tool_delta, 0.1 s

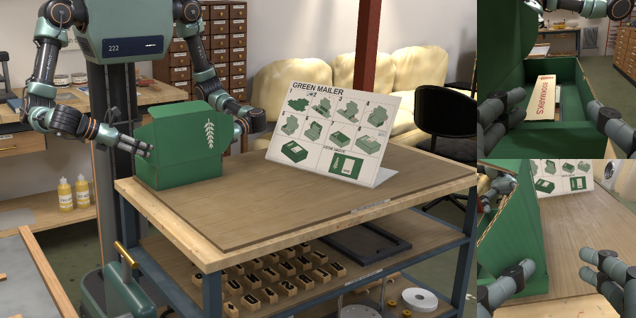R -273 476 1434, 82 45 35, 43 -9 -90, 46, tips 0 -31 146, 12 32 147, -12 32 147. L -118 538 1670, -80 19 -57, -56 11 82, 65, tips 0 42 145, 12 -40 147, -12 -40 146. Base. Camera 636, 0 33 94, 100 0 0

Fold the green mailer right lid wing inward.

R507484516505512503502t500498501i500500500m500500500 L487502500501498500503t500503501i500500500m500500501 B500500500
